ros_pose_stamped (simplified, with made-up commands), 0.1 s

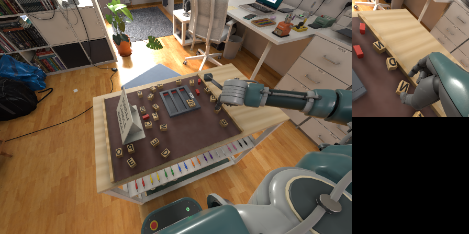R 441 -375 60, 18 10 -98, 47 -88 0, 22, tips 15 21 124, 15 73 125, 7 43 74, -10 41 66, -21 40 59. Base. Camera 120 -31 549, 55 -21 -81, -36 -93 0
pose: {position: {x: 0.4406, y: -0.3752, z: 0.0604}, orientation: {x: -0.965, y: -0.240, z: -0.102, w: 0.024}}
gripper: {position: 0.0224}
thumb: {thumb_x: 0.0151, thumb_y: 0.0207, thumb_z: 0.1241}
index: {index_x: 0.0149, index_y: 0.0731, index_z: 0.1253}
middle: {middle_x: 0.0067, middle_y: 0.0432, middle_z: 0.0737}
ring: {ring_x: -0.0103, ring_y: 0.0405, ring_z: 0.0662}
little: {little_x: -0.0214, little_y: 0.0396, little_z: 0.0588}
base: {forward: 0.0000, left: 0.0000, turn_left: 0.000}

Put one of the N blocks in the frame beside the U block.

pose: {position: {x: 0.4408, y: -0.3748, z: 0.0527}, orientation: {x: -0.965, y: -0.240, z: -0.102, w: 0.024}}
thumb: {thumb_x: 0.0151, thumb_y: 0.0204, thumb_z: 0.1241}
index: {index_x: 0.0155, index_y: 0.0734, index_z: 0.1253}
middle: {middle_x: 0.0067, middle_y: 0.0432, middle_z: 0.0738}
ring: {ring_x: -0.0103, ring_y: 0.0406, ring_z: 0.0660}
little: {little_x: -0.0215, little_y: 0.0389, little_z: 0.0594}
base: {forward: -0.0002, left: 0.0000, turn_left: 0.000}
